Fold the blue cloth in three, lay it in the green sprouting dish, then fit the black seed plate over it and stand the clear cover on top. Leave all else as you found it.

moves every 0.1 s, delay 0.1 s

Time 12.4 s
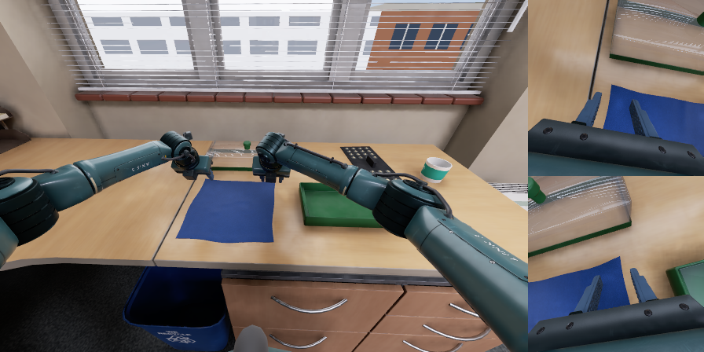C537 R507611388504585552600501491050e560565309 L448611394507585552599499489050e409555299 E497536

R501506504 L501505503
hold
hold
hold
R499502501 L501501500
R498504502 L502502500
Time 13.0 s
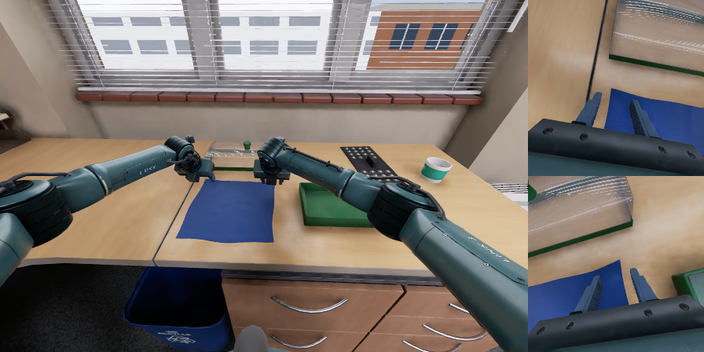C537 R508614390504585553600502491050e558566309 L448614396507585552599499489050e412557300 E497536

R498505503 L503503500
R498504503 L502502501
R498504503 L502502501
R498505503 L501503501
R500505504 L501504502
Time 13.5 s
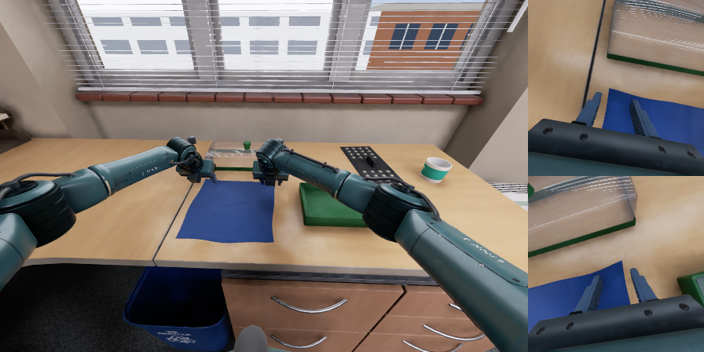C537 R507616392503585553600501491050e556566309 L449615397507585552599499489050e413557301 E497536

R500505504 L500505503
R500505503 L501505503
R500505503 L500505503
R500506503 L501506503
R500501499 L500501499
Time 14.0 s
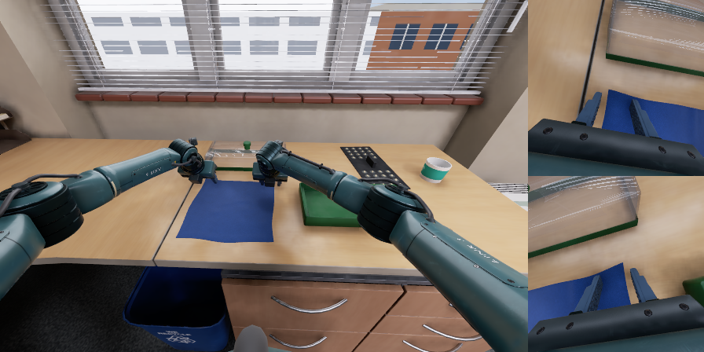C537 R507618394503585553600502491050e554567309 L450617398507585552599499489050e415559302 E497536

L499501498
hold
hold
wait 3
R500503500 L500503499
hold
